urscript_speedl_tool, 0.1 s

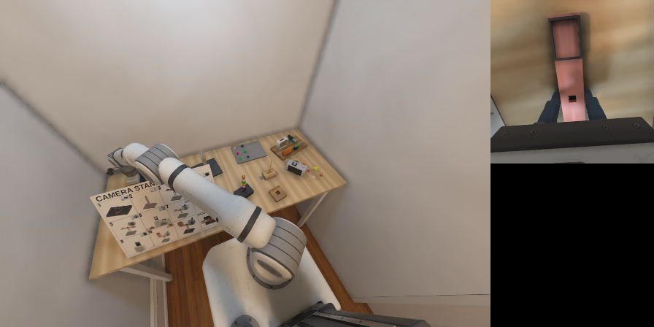R -543 752 473, -1 100 -1, -29 0 96, 40. Base. Camera 774, 0 77 64, 100 0 0

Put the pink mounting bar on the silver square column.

speedl(in_tool([0.009, 0.002, -0.074, 0.00, 0.00, 0.00]), a=5)
rq_move(255)
set_base([0.000, 0.000, 0.00])
